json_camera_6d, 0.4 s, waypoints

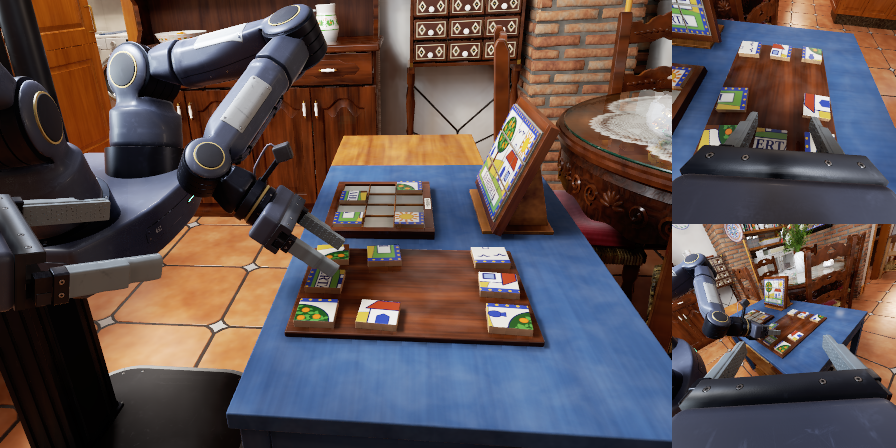R -195 11 465, 73 -9 67, 64 41 -64, 110. L -5 44 773, 82 55 15, -12 42 -90, 74. Base. Camera 435, -5 -91 -41
{"right": {"position": [-0.195, 0.011, 0.465], "rotation": [0.220, -0.907, -0.360, 0.644, 0.412, -0.644], "gripper": 0.110}, "left": {"position": [-0.005, 0.044, 0.773], "rotation": [0.564, -0.718, -0.408, -0.115, 0.421, -0.900], "gripper": 0.074}, "base": [0.000, 0.000, 0.000]}

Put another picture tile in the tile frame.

{"right": {"position": [-0.195, 0.011, 0.465], "rotation": [0.219, -0.907, -0.359, 0.645, 0.411, -0.645], "gripper": 0.110}, "left": {"position": [-0.031, 0.089, 0.721], "rotation": [0.561, -0.721, -0.407, -0.118, 0.417, -0.901], "gripper": 0.074}, "base": [0.000, 0.000, 0.000]}
